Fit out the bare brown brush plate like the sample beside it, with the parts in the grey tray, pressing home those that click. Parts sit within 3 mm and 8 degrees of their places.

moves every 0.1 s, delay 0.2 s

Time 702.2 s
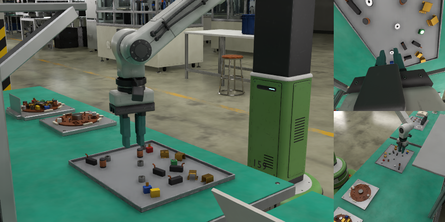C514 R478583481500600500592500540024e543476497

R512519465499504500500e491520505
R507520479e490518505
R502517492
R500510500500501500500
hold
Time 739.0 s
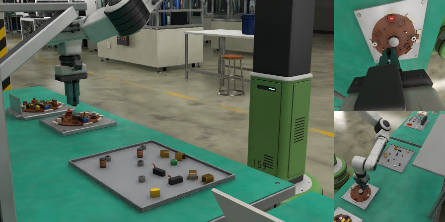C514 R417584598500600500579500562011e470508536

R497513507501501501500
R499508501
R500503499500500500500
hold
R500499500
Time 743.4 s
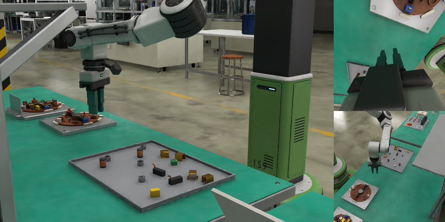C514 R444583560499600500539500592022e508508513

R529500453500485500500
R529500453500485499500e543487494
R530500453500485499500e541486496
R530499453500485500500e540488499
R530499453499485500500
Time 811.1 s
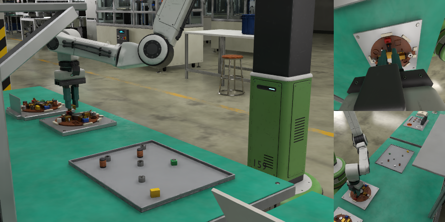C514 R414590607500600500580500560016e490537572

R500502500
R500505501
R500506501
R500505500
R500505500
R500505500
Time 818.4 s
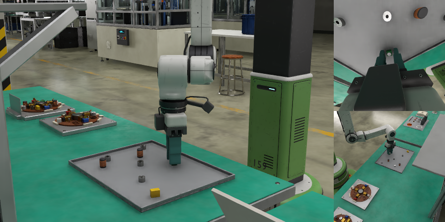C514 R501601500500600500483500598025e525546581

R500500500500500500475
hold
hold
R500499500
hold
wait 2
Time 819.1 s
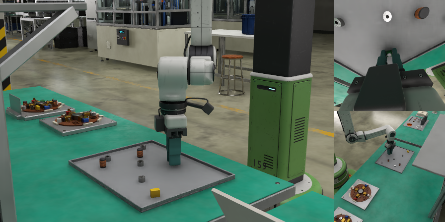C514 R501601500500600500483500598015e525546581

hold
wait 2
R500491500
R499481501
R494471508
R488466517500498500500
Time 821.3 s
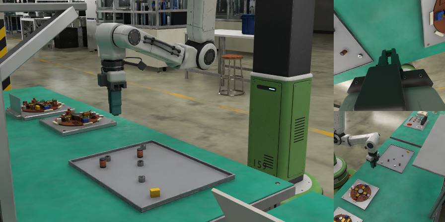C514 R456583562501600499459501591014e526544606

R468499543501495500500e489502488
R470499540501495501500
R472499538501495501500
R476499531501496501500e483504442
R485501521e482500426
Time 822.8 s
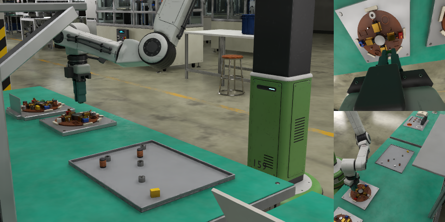C514 R421586611501600499441501581014e491536565

R500509500
R500503500
hold
R500500500
hold
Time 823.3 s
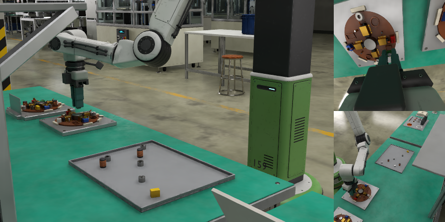C514 R418591615500600500440500580014e487535567

hold
R500500499
R500502499500499500500
R499505499
R499505499
R499505500
R500505500
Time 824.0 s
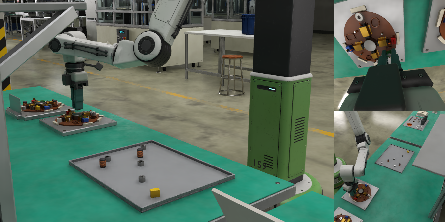C514 R418593614500600500439500580014e487535567

R501505500
R500505500
R500506500
R500506500
R500504500
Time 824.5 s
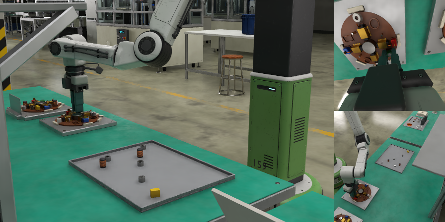C514 R418595614500600500439500580014e487536568

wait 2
R500505500
R500508500
R500510500
R501511500
R500511500
hold
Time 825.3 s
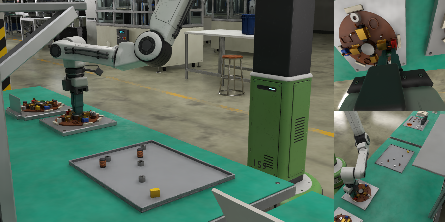C514 R418597614500600500439500580014e487536568

hold
R500506500
R500501500500500500510
R500501500500500500504
R500500500
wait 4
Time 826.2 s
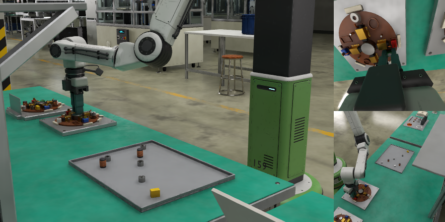C514 R418597614500600500439500580014e488536568

hold
hold
hold
R500492500
R501482499
R507474491
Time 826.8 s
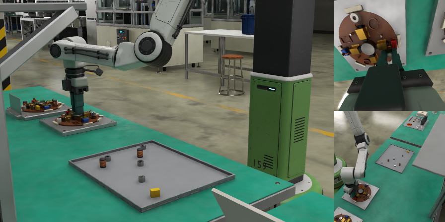C514 R418597614500600500440500580018e488536568

R514471482500500500508e516505489
R521478472e528509489
R526487465
R526494467e541514507
R521498473e535511513
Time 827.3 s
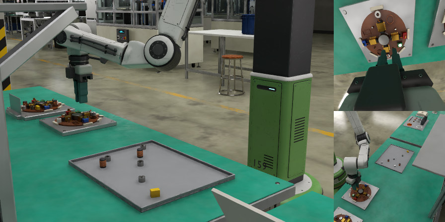C514 R425584604500600500439500580018e495538565

R518500477e528508511
R518500476499500500500e523503496
R520499474e519497475
R521500471e519493465
R524501468e522491464
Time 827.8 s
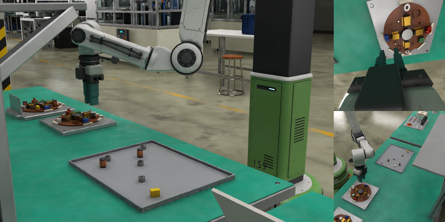C514 R436583590499600500439500580026e513543567

R528500464
R531500460
R532500459
R532500459
R532500458
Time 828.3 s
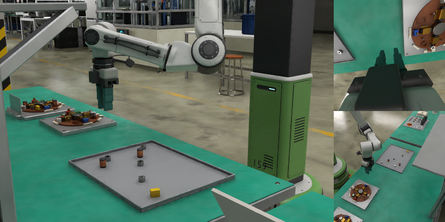C514 R450583571499600499439500580026e527538547

R532500458
R531500459e537481485
R531501459e536481489
R531504459e535481491
R529509461
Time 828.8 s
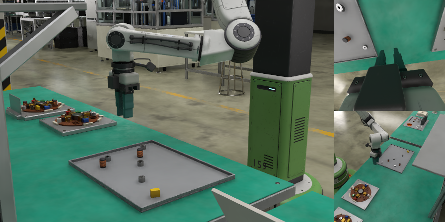C514 R468583548499600500439500580026e548527534

R524516468e524492504
R517520477e515499508
R509518489e506501506
R503513497
R500506500
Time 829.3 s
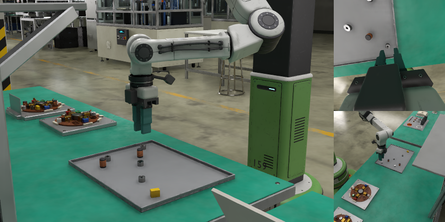C514 R480591532500600500439500580026e563521534

hold
hold
R500504500
R501509500
R501512500
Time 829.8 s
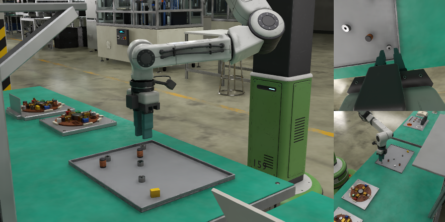C514 R481593531500600500439500580026e563521534

R500513500
R500511501
R500509501
hold
hold
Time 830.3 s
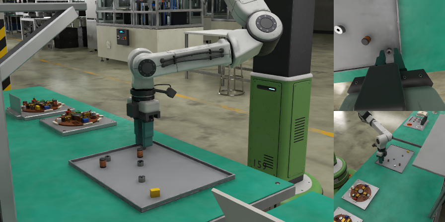C514 R481600531500600500439500580026e562522535

R500500500500500500474
hold
hold
hold
hold
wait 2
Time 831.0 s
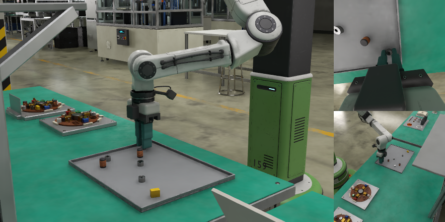C514 R481601531500600500439500580014e562523536

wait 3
R500491500
R499481501
R494471508
R487466517
R479471528
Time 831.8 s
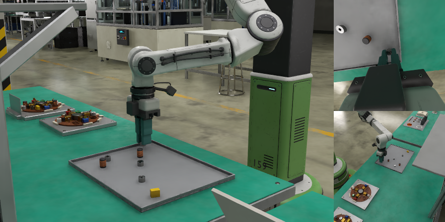C514 R481597531500600500439500580014e562522535

R472481537
R468489541
R468494542e463522514
R468497542e463522519
R468499542
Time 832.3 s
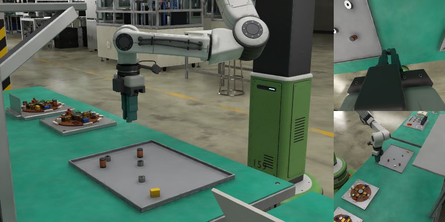C514 R469584547500600500439500580014e551527535

R468500543
R468500543
R467500542
R467499541
R471500537e472513543
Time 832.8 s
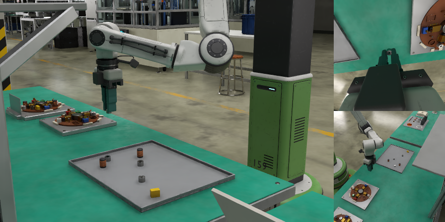C514 R451583570500600500439500580014e530538547

R475501533e479511546
R478502528e483508547
R483507524e485503526
R485510520e483497498
R487511513e483495487
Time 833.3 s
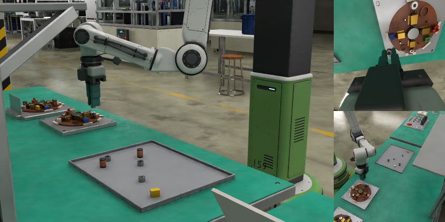C514 R436584590501600500439500580014e515544571

R492511507e492498494
R497510502
hold
R500501500
hold
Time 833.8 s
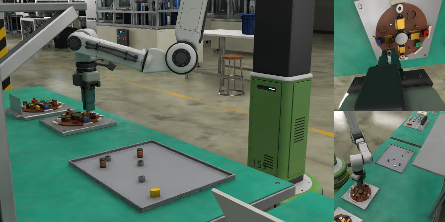C514 R431590596500600500439500580014e510543570

hold
R500500500
R500503500
R500505500
R500505500
R500505500
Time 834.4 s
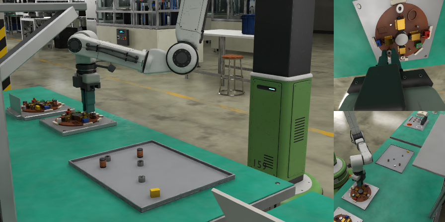C514 R431591596500600500439500580014e510543570

R500505500
R500505500
R501506500
R501506500
R500505500
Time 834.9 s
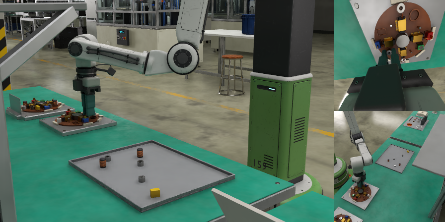C514 R431594596500600500440500580014e511544571

R500505500
R500504500
R500502500
hold
hold
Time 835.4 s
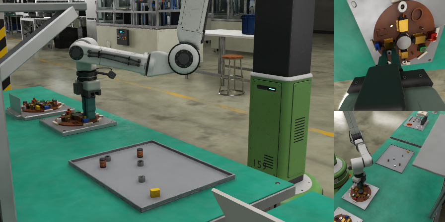C514 R431597596500600500439500580014e512544572

R500500500
hold
hold
hold
R500500500500500500510
R500500500500500500505
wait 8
R500491501
R501481499
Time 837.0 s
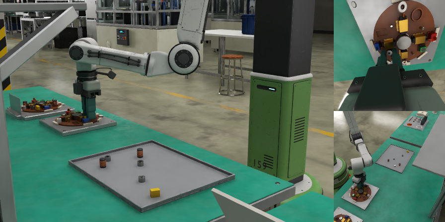C514 R431597596500600500439500580019e512544572

R505474488
R510471477500499500507e509500494
R514478470e511498479
R516489467e513495469
R518495464
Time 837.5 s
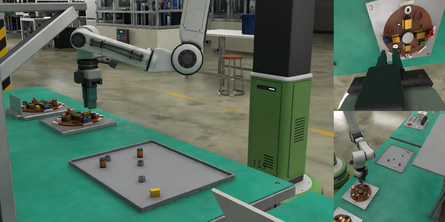C514 R434585590499600500439500579019e513544571

R521498459
R523499453
R524500451
R524500452
R524500452
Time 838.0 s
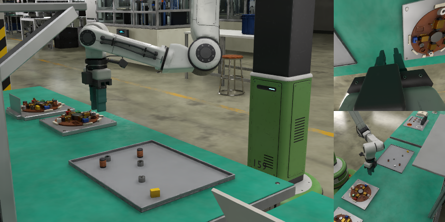C514 R445583567500600499439500579026e524540553

R523500452500500499500
R523500452
R523499451
R524499451
R524500452
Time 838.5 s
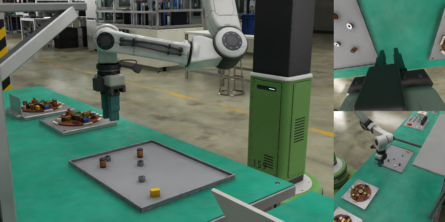C514 R458583541500600500439500579026e539532539

R523500452
R523501452
R524503452
R523507454
R519514460
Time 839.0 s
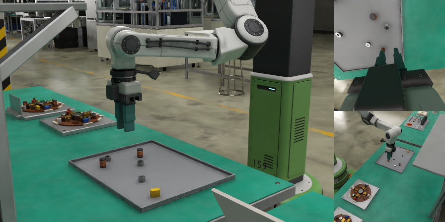C514 R471584514500600500439500579026e551525532

R514520470e501503505
R508519484e497508508
R503515495
hold
hold
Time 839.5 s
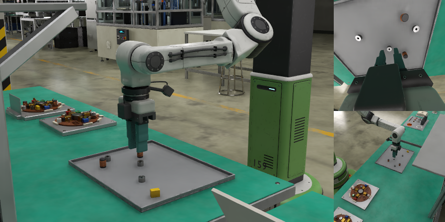C514 R479592499500600500439500579026e554523532

R500500501
hold
hold
R500504500500501500500
R500509500
R500512501
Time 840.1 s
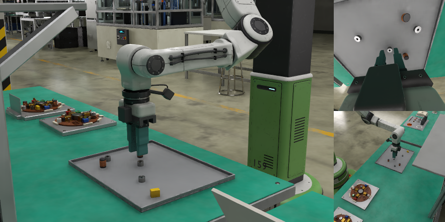C514 R479593499500600500439500579026e554524533

R500513501
R500512500
R500509500
hold
hold
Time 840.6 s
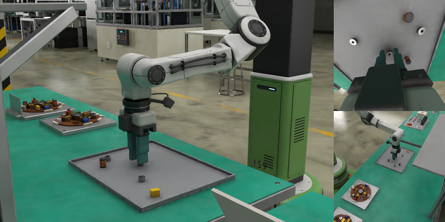C514 R479599499500600500440500580026e552526534

R500500500500500500474
hold
hold
hold
hold
hold
